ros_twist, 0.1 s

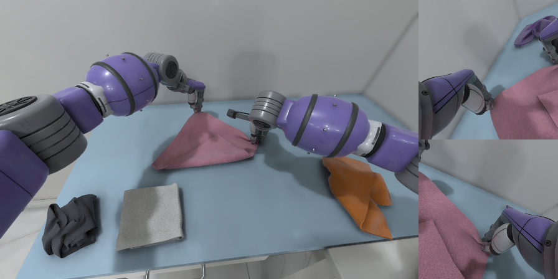R 589 -204 837, 0 0 -100, 89 -46 0, 1, tips 15 34 125, 22 50 125, 4 52 126, -13 47 122. L 708 -17 890, 5 -5 -100, -76 65 -7, 0, tips 13 -40 124, 20 -50 126, 5 -48 124, -13 -47 121. Base. Head -6 46. Camera 179 -8 1271, 69 -7 -72, -10 -100 0

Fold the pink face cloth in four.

right_twist: {linear: {x: 0.000, y: 0.000, z: 0.000}, angular: {x: 0.00, y: 0.00, z: 0.00}}
right_gripper: {position: 0.000}
right_thumb: {thumb_x: 0.000, thumb_y: 0.000, thumb_z: 0.000}
right_index: {index_x: 0.000, index_y: 0.000, index_z: 0.000}
right_middle: {middle_x: 0.000, middle_y: 0.000, middle_z: 0.000}
right_ring: {ring_x: 0.000, ring_y: 0.000, ring_z: 0.000}
left_twist: {linear: {x: 0.000, y: 0.000, z: 0.000}, angular: {x: 0.00, y: 0.00, z: 0.00}}
left_gripper: {position: 0.000}
left_thumb: {thumb_x: 0.000, thumb_y: 0.000, thumb_z: 0.000}
left_index: {index_x: 0.000, index_y: 0.000, index_z: 0.000}
left_middle: {middle_x: 0.000, middle_y: 0.000, middle_z: 0.000}
left_ring: {ring_x: 0.000, ring_y: 0.000, ring_z: 0.000}
cmd_vel: {linear: {x: 0.000, y: 0.000}, angular: {z: 0.00}}
head: {pan: 0.00, tilt: 0.00}
